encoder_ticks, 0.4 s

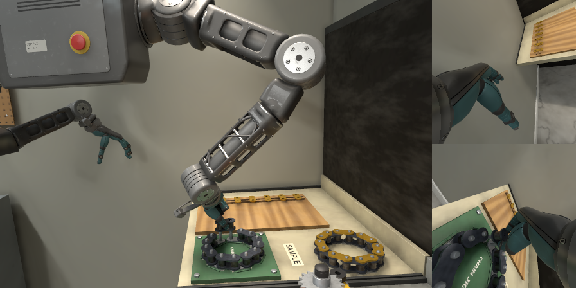R joints -40 65 -59 117 -68 -69 88, 89 -336 66, 22 -45 -86, 94 34 6, 1, tips 15 36 123, 16 58 124, 6 45 63, -10 43 56. L joints -17 21 -17 130 27 -71 -18, 352 121 209, -1 -1 -100, -71 71 0, 96, tips 15 12 123, 21 -106 124, 4 -106 125, -13 -107 122. Torso joints 609. Base. Camera -713 -439 456, 97 14 -18, 14 -99 -5
1594,2789,1381,3374,1276,1264,3053,1,15,36,123,16,58,124,6,45,63,-10,43,56,1856,2292,1858,3529,2353,1237,1848,96,15,12,123,21,-106,124,4,-106,125,-13,-107,122,609,0,0,2048

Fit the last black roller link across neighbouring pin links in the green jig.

1599,2779,1382,3361,1276,1273,3054,0,16,45,120,17,50,121,6,45,64,-10,43,56,1856,2292,1858,3529,2353,1237,1848,96,15,12,123,21,-106,124,4,-106,125,-13,-107,122,609,0,0,2048
